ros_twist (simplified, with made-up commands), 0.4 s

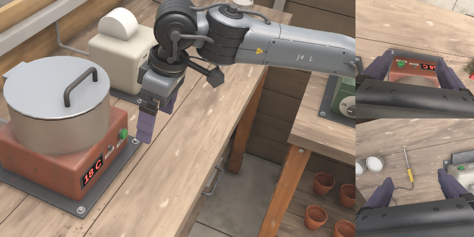R 556 -108 1189, 0 0 -100, 0 100 0, 94. L 491 442 1067, 9 8 -99, -4 100 7, 94. Camera 250 968 1584, 26 -70 -66, -91 -41 8

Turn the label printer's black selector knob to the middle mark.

right_twist: {linear: {x: 0.000, y: 0.000, z: 0.000}, angular: {x: 0.00, y: 0.00, z: 0.00}}
right_gripper: {position: 0.094}
left_twist: {linear: {x: 0.087, y: -0.074, z: -0.037}, angular: {x: 0.13, y: -0.76, z: 0.16}}
left_gripper: {position: 0.094}
